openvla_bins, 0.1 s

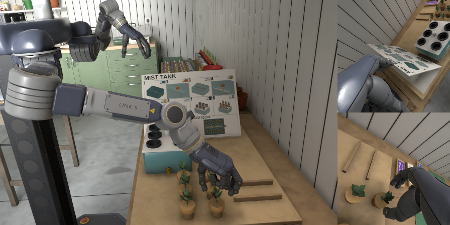R 129 200 717, 7 93 36, 97 3 -26, 53, tips 15 13 125, 24 80 126, 7 81 125, -10 41 66, -21 39 59. L -154 -256 1220, 6 93 36, -91 -9 40, 96, tips 15 12 123, 21 -106 124, 4 -106 125, -13 -107 122, -28 -104 102. Base. Camera 560, -6 -93 -37

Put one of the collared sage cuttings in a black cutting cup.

128 136 132 128 128 128 141 128 128 128 128 128 128 128 128 128 128 128 128 128 128 128 128 128 128 128 128 128 255 128 128 128 128 128 128 128 128 128 128 128 128 128 128 128 128 128 128
